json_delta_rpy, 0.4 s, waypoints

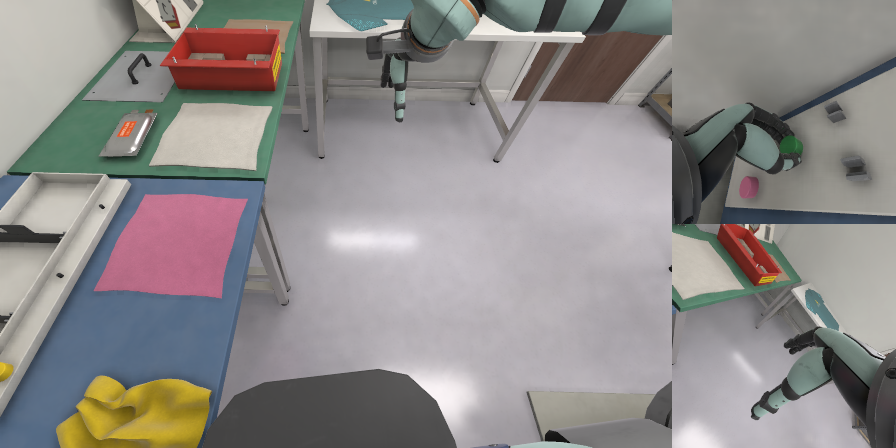R 555 -153 294, 0 0 -100, 100 0 0, 81, tips 13 -10 103, 18 89 104, 3 89 105. L -128 848 24, 0 0 -100, 31 -95 0, 20, tips 12 -22 104, 20 -54 105, 5 -55 104. Base. Camera 112 -6 577, 57 -7 -82, -11 -99 1

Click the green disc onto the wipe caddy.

{"right": {"position": {"x": -0.1, "y": 0.1, "z": -0.1}}, "left": {"position": {"x": 5.1, "y": -2.3, "z": 28.6}, "grip": 0.06, "thumb": {"thumb_x": 2.0, "thumb_y": -14.0, "thumb_z": -3.0}, "index": {"index_x": -1.0, "index_y": 10.0, "index_z": -3.0}, "middle": {"middle_x": 1.0, "middle_y": 5.0, "middle_z": -1.0}}, "base": {"forward": -0.1, "left": 0.1, "turn_left": 0.0}}
